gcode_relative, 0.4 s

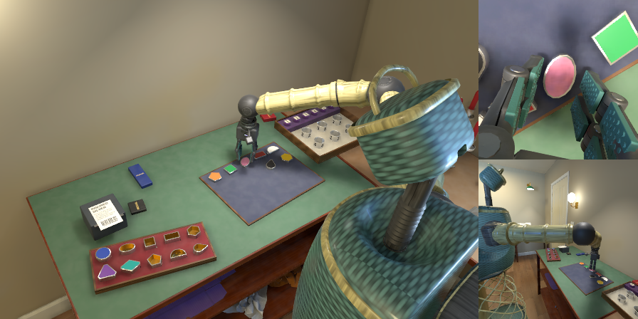R 828 -371 55, 0 1 -100, 82 57 0, 43. Camera -117 576 1156, 55 -53 -65, -67 -75 4

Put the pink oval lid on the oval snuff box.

G91 G1 X0.8 Y0.5 Z-13.5
